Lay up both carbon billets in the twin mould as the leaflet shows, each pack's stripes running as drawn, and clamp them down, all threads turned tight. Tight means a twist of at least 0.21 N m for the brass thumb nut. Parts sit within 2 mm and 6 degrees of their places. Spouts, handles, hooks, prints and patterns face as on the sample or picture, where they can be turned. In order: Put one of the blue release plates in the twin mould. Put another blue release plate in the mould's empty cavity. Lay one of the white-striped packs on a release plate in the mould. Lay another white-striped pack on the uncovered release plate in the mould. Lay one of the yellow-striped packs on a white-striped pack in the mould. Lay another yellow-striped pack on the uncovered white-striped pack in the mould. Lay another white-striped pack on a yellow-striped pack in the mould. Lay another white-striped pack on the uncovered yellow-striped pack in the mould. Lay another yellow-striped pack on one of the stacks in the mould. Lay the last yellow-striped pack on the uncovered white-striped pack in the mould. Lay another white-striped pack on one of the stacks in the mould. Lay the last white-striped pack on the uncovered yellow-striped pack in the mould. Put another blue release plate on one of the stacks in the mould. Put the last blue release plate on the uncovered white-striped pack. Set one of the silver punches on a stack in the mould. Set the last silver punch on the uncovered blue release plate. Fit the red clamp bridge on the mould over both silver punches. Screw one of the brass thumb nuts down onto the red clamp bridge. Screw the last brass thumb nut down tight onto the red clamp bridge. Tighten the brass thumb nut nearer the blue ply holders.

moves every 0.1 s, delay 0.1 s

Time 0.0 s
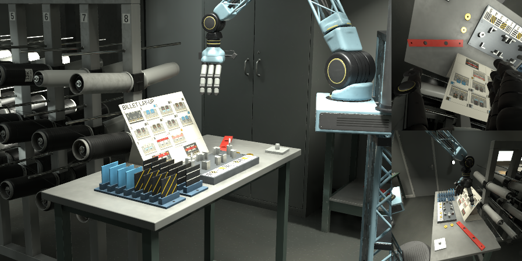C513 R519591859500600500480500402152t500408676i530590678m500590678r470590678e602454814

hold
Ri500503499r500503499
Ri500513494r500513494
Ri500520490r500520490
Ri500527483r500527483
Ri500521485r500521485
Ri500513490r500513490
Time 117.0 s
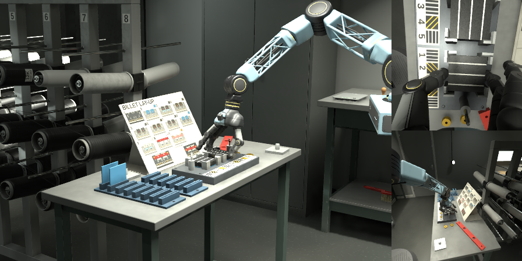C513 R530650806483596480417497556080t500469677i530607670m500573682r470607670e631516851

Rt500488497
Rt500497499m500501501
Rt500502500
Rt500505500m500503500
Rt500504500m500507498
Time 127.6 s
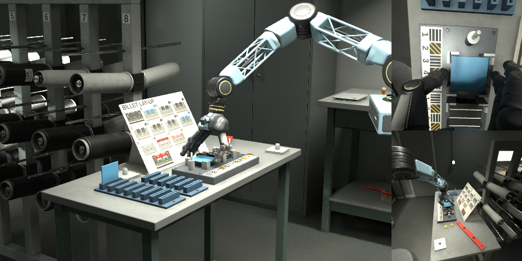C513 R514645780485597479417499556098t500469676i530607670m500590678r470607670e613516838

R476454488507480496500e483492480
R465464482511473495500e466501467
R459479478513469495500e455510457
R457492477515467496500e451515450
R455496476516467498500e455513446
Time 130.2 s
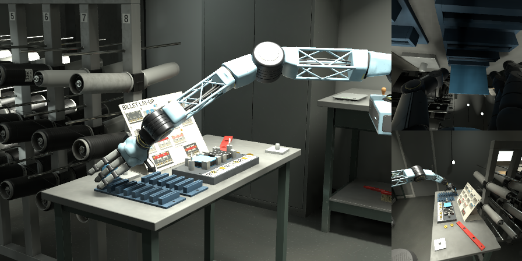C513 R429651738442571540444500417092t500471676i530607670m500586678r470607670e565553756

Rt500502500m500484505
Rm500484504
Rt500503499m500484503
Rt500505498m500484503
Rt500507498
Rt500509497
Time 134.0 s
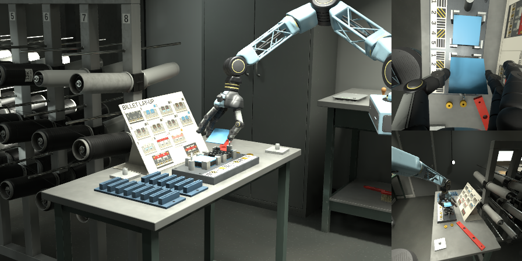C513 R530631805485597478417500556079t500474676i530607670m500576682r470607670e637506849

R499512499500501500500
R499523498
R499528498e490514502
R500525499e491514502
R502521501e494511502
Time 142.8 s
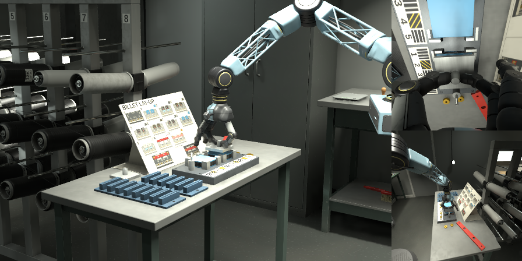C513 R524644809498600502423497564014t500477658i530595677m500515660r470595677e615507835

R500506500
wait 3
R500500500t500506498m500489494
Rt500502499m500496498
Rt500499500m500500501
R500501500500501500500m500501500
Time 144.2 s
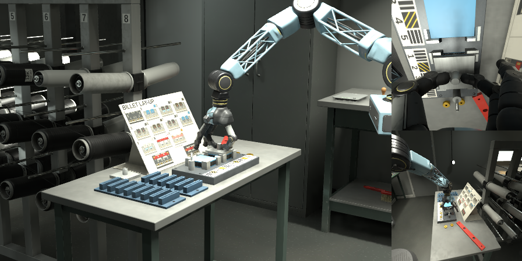C513 R524647809498600502424497564025t500472658i530601674m500521660r470600674e615508835

Rt500502500i500516488r500518487
Rt500503500i500510492r500512491
Ri500509492r500508493
Rt500502500i500508493
Ri500505496r500502498
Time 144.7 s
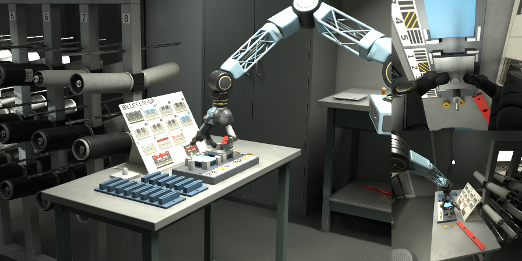C513 R524647809498600502424497564027t500474658i530619662m500524660r470622659e615508835

Ri500505496r500503497
R501500500i500504496r500503497
R503500499r500505496 B502500500
R504500499i500503497r500503497 B504500500
R505500499i500505496 B506500500
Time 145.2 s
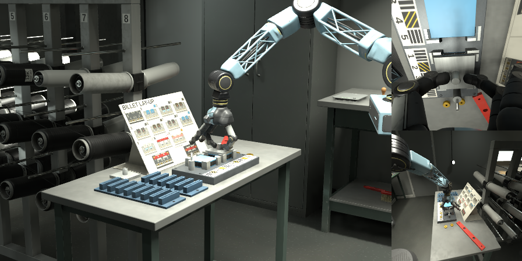C513 R524646809498600502424497564026t500474658i530621660m500524660r470621660e614507835

R508500498r500505496 B508500500
R510499498i500502498r500505496e506497503 B509500500
R510500498 B510500500
R511500498 B512500500
R512499498 B513500500
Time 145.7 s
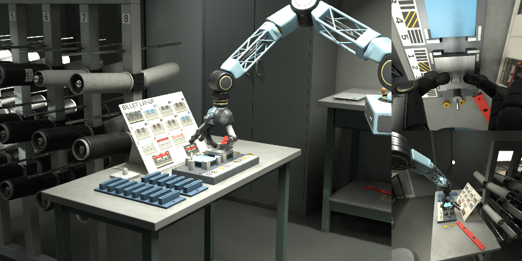C513 R524647809498600502423497564026t500474658i530624657m500524660r470624658e612505837

R513500497 B514500500
R515501497 B515500500
R516500497 B516500500
R515500497e508494503 B516500500
R517500496e508494503 B517500500
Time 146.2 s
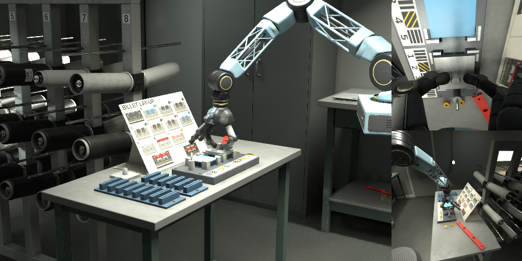C513 R524646809498600502423497564026t500474658i530624657m500524660r470624657e608501839

R517500497e508494502 B517500500
R516500497 B517500500
R516500496 B517500500
R516500496 B517500500
R515500496 B516500500
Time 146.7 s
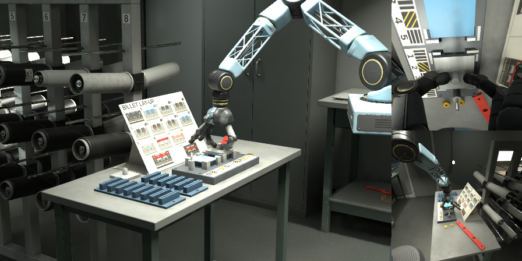C513 R524646809498600502424497564026t500474658i530624657m500524660r470624657e603497840

R515500497 B515500501
R515499498e507495502 B514500501
R513500497e506496502 B513500500
R511500497e505496500 B512500500
R510500498e504496499 B511500500
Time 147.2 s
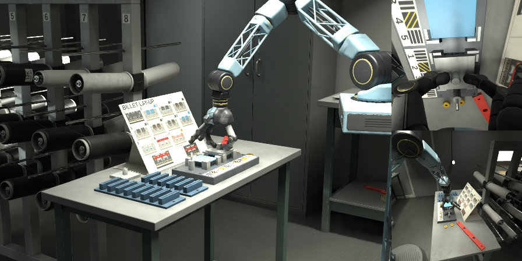C513 R524647809498600502423497564026t500474658i530624657m500524660r470624657e598493842

R510500498e504496500 B510500500
R508500499e503497500 B509500500
R506500498e502498500 B507500500
R504499498 B505500500
R503499499
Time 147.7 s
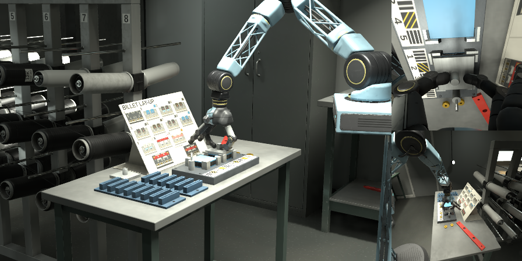C513 R523647809498600502423497564026t500474658i530624657m500524660r470624657e596492842

B501500500
hold
R500500500
hold
hold
R499486497t500497500m500503500
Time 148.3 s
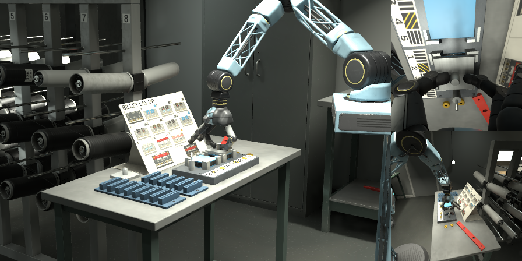C513 R524646809498600502423497564026t500474658i530624657m500524660r470624657e596492842

R496473492t500493500m500506500
R488467477t500492500m500507500e501485488
R479472462e488491483
R470485449500499499500t500497500e471499477
R467496442e461507474
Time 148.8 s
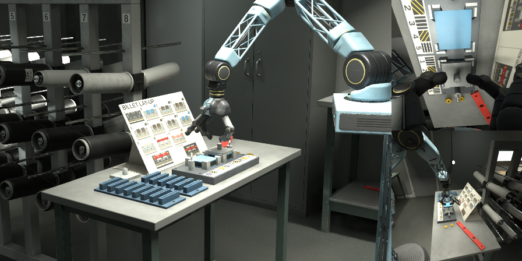C513 R517634797498600502423497564041t500467658i530624657m500531660r470624657e592486835

R467503439500499500500e457513472
R466504440499499500500e458515471
R465504441499499500500e458516469
R463505441e459519468
R461505443500498501500e461521467
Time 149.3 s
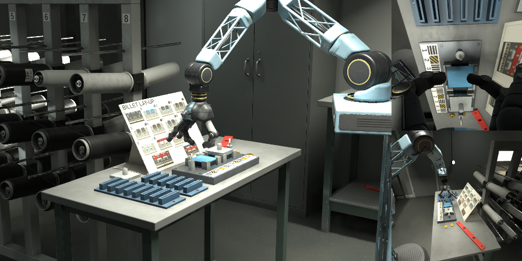C513 R499635766499600501422499563042t500466658i530624657m500531660r470624657e569494819

R458505446e462525467
R453505451500498500500e463529467
R448507459e465532467
R442508474499499501500e469536472
R439507491499498501500e474538479
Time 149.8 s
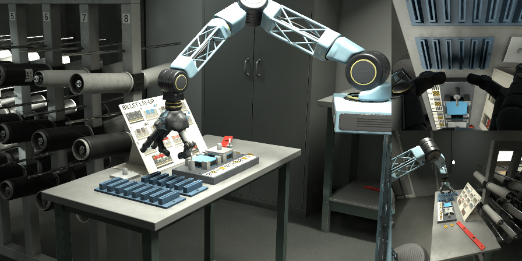C513 R475639740500600501421500561042t500466658i530624657m500531660r470624657e550511801

R441507516e480538490
R445507535499498501500e486536499
R449507547e490535504
R453508549500499501500e491535501
R459515544500499501500e490536497
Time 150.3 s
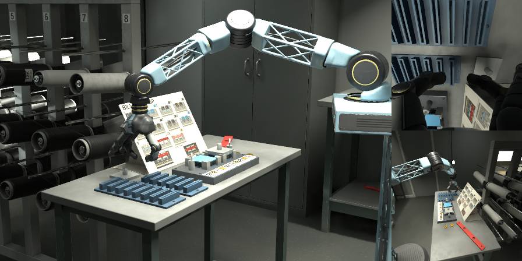C513 R446643753501600500419501559042t500466658i530624657m500531660r470624657e542531798

R466521537e490537494
R478525526e493530495
R489524515e496521497
R496515506
hold
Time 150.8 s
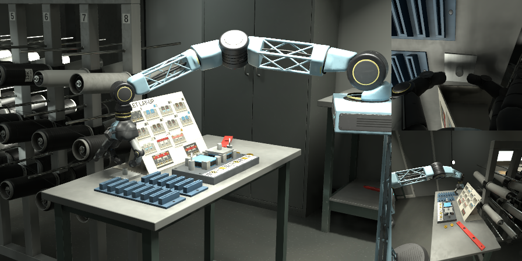C513 R433654766501600499418501558042t500466658i530624657m500531660r470624657e538546795

hold
hold
hold
hold
R499504502500499500500t500506500m500496500
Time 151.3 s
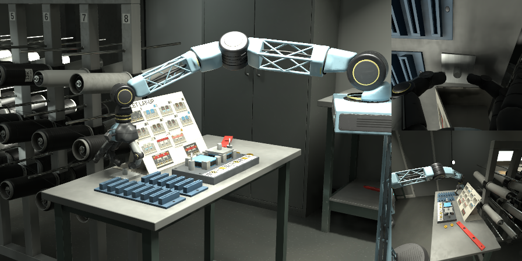C513 R433654766500600500418500558042t500466658i530624657m500531660r470624657e538545796

R499509503t500509500m500493500
R499513503t500512500m500490500
R499512502t500510500m500489500
R500509501t500508500m500490500
R500507500t500495500m500495500
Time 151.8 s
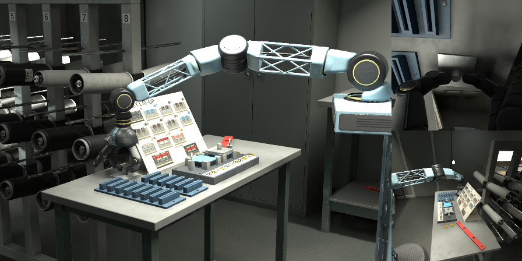C513 R432660767500600500418500557017t500478658i530624657m500519661r470624657e537549795

Rt500497499m500496498
R500502500t500504496i500495504m500487493r500497503
Rt500512493i500493506m500480487r500493506
Rt500514492i500492506m500479486r500493506
Rt500516493i500492506m500478487r500492506
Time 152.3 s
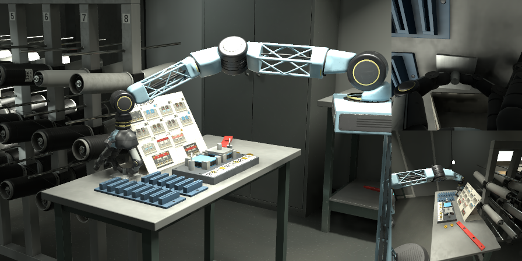C513 R432661767500600500418500557014t500477656i530618662m500514658r470619662e537550795

Ri500492506r500492506
Ri500492505m500477487r500492506
R500498500t500514493i500492505m500477487r500492505
Rt500512494i500492505m500479488r500493504
Ri500492505m500480488r500495503
